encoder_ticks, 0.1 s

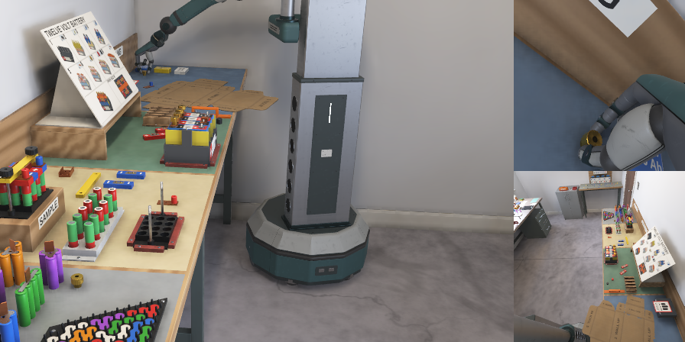R joints -67 85 40 18 0, 350 710 841, 0 0 -100, 40 92 0, 7, tips 15 30 124, 16 61 125, 6 44 71. Torso joints 746. Base. Camera -2319 819 1431, 90 -22 -37, -22 -97 4
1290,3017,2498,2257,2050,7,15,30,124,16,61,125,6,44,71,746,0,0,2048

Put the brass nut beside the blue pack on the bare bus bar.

1290,3017,2499,2257,2050,0,16,40,121,17,52,122,6,44,68,746,0,0,2048
